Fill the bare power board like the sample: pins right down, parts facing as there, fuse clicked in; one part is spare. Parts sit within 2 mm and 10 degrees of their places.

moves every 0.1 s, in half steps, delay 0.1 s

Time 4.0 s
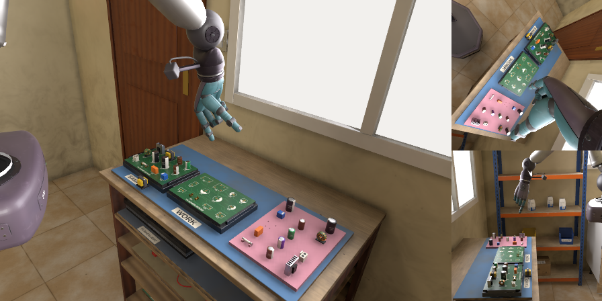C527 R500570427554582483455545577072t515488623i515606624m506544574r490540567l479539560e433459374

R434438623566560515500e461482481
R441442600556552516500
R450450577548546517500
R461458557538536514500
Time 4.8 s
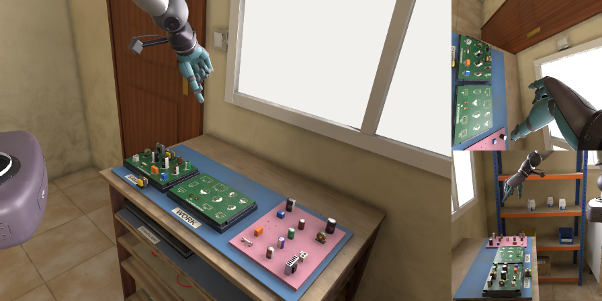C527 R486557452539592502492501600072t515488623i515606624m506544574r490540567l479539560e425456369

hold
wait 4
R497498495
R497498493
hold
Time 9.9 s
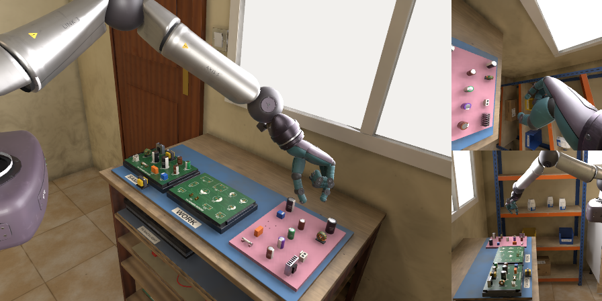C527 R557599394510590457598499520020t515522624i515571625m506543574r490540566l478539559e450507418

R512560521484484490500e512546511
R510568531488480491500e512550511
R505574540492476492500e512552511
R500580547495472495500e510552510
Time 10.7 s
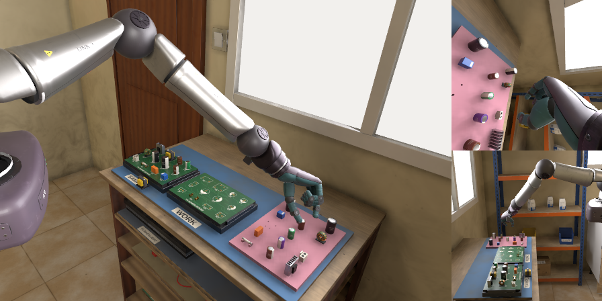C527 R558622406526584452590496543020t515522624i515571625m506543574r490540566l478539559e453522422

R473564537504480509500
R478552526504486509500
R482536515503490507500
R490520508
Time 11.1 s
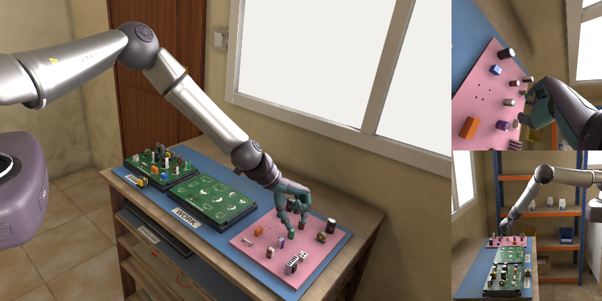C527 R555632412527586456585499552020t515522624i515571625m506543574r490540566l478539559e454526422

hold
hold
hold
hold
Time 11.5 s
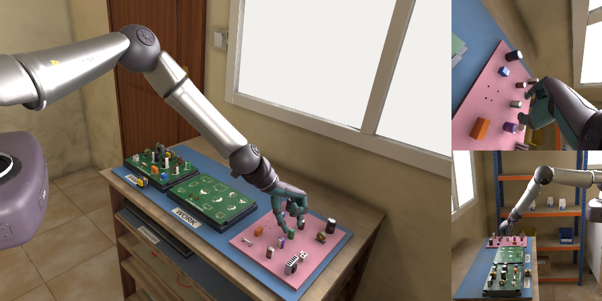C527 R554634413527586457584500554020t515522624i515571625m506543574r490540566l478539559e454527422

R498512498500498500500t501501500
R498526498t501511498i501491498m500500499r500500499l501500499
R498532498t500502500i499498500m499500500r500500501l501500500
R500528498t501513497i501489498m500500499r500500499l500500499
R498516498t500497501i500504501m500500501r500500501l500500501
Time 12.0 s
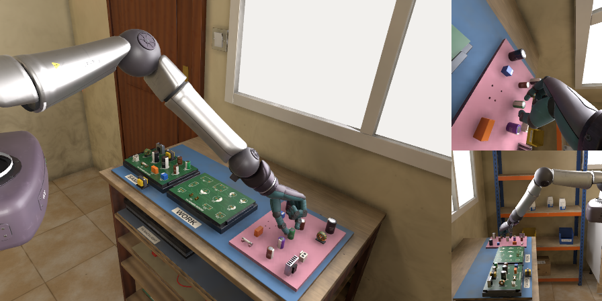C527 R554638414528586457584500554012t515528624i515567624m506543574r490540566l479539559e454531422

Rt500496501i500503501
hold
hold
Rt500505500i500496500
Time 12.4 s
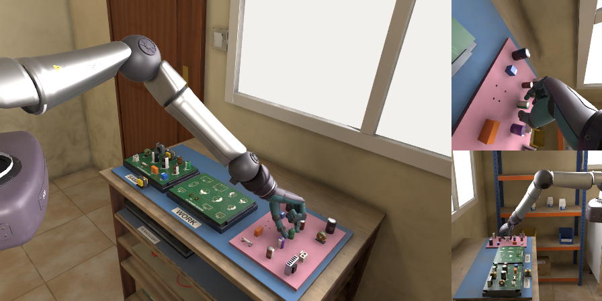C527 R554639414528586457584500554016t515525624i516569625m506543575r490540566l479539560e454532422

hold
Ri500496500
Rt500504500i500496500
Rt500503500i500496500
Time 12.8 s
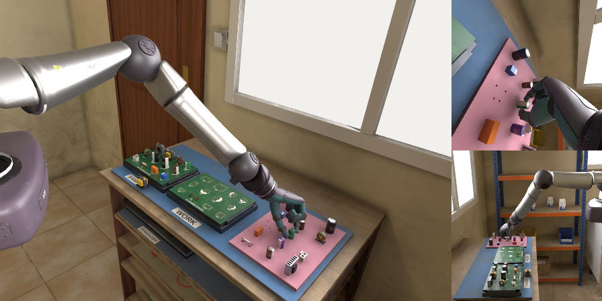C527 R554639414528586457584500554009t515531624i516565625m506543575r490540566l479539560e454532422

Rt500503500i500495500
Rt500504500i500495500
Rt500503499i500497499m500500499r500500499
Rt501507497i501493497m500500497r500500497l500501498
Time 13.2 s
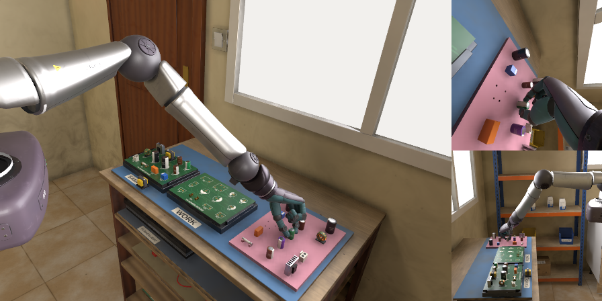C527 R554639414528586457584500554005t515532625i515562626m506543575r490540566l479539560e454532422

Rt501511496i502490496l501500497
R500498498502498500500m500500497r500500497l501500497
R500486498502496500500m500500497r500500497l501501497
R498472498500492500500m500500497r500500497l501501497
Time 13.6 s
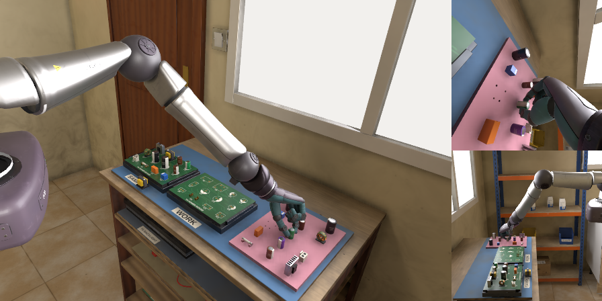C527 R554639414528586457584500555004t515533624i516561625m506544571r490540563l479539557e454532422

R494458501500480500500m500500497r500500497
R487452505500466500500m500500497r500500497l500500498
R477454513500456500500
R469462520500450500500m500500497r500501497l500500498
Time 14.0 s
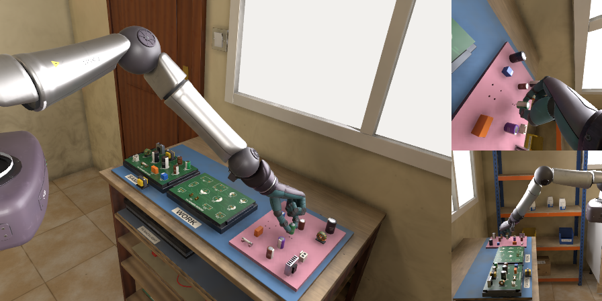C527 R553633414533586461577500564004t515533624i516561625m506544568r490540559l479540554e454524421

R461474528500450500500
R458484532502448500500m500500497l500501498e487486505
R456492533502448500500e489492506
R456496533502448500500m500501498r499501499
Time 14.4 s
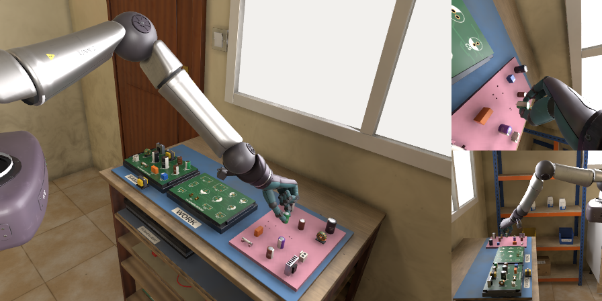C527 R548629419542586472556500583004t515533624i516561625m506544564r490541557l479541552e452521422

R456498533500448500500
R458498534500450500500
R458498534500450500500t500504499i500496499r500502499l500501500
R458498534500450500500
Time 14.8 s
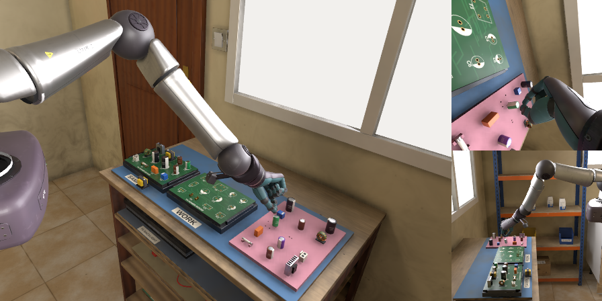C527 R541629426549586484530500595000t516541622i517554623m506545563r490541556l478541551e451520422

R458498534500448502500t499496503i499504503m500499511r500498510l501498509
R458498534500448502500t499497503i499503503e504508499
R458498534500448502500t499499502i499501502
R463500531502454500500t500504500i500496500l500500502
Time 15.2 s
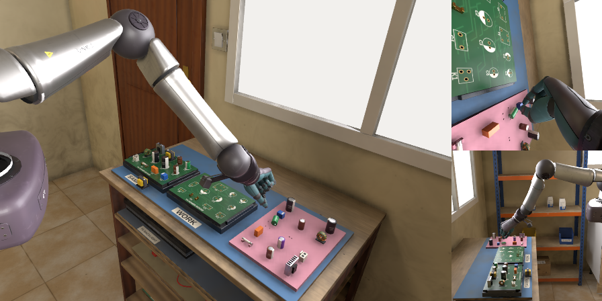C527 R535629432551586498502501600000t515538624i516557626m507543573r490540565l479539559e451521422

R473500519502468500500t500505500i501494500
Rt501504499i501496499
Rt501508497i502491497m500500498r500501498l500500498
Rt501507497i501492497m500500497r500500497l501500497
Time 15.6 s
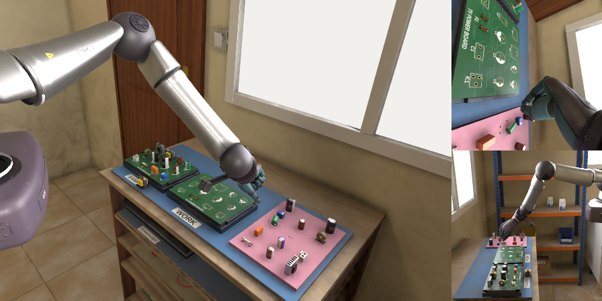C527 R530629436550586508485500599000t515541624i517553626m506544574r490540566l479539560e452521422

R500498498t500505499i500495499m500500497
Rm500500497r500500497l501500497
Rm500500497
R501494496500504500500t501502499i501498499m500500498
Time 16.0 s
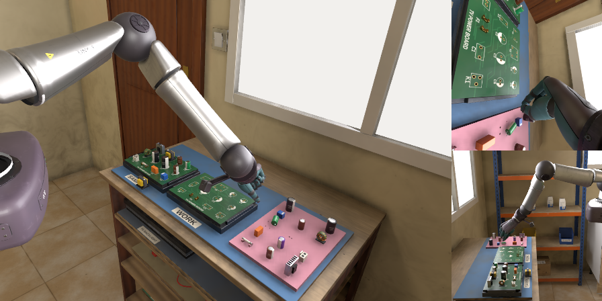C527 R531629436550586508485500599000t515541625i516553626m507544570r490540562l479539556e452521422

R503484497500514502500t501494500i500506500m500500502r500500501l500500501
R507480495499526504500t500486500i499514500m500500505r500500502
R511482494501536506500t500484500i498516500m500500505l500500502
R514490493500544508500m500500502r500500502l500500502
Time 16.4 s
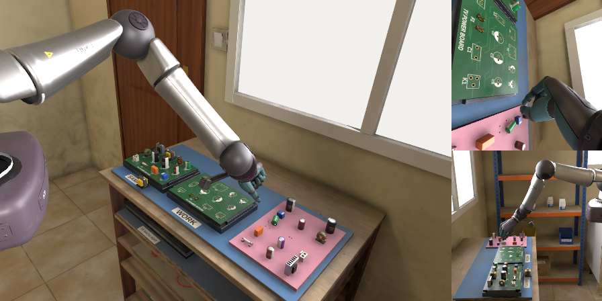C527 R531627436550587503493500600004t515533625i516561626m507544572r490540563l479539557e450518422

R516496491500548508500m500500501r500500502
R516496493502550509500r500500502l500500502
R516496493503550507500r500500502
R516496493503550507500e489490504
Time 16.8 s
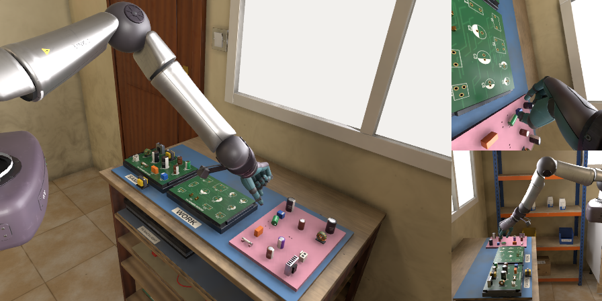C527 R534627434545589492519500598017t515525624i515569626m507544574r490540565l479539559e449516422

R516498491503550507500e491492502
R516498493503550507500e496490499
R518498492505550507500e503490495
R518496492505550507500e508486490
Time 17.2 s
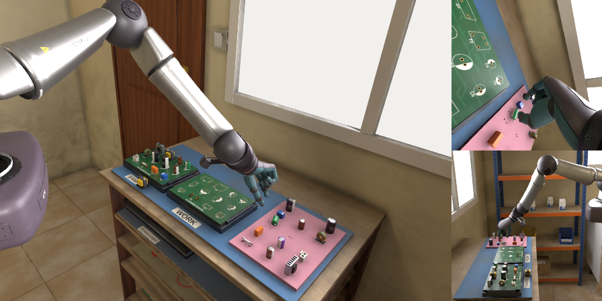C527 R536627433537591481545500589017t515524624i515569626m507544574r490540566l479539560e448514422

R519498490505548507500e513486487
R519498490505548507500
R518498492505548505500
R519498490505550505500
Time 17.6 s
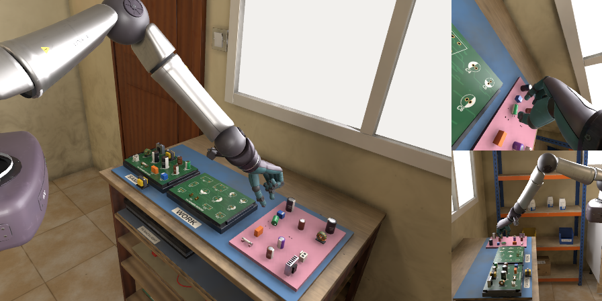C527 R539627432527593475567500574017t515524624i515569626m507544574r490540566l479539560e450512420

R517500489507550506500
R517502489507550506500
R517504489507550504500
R516504491507550504500
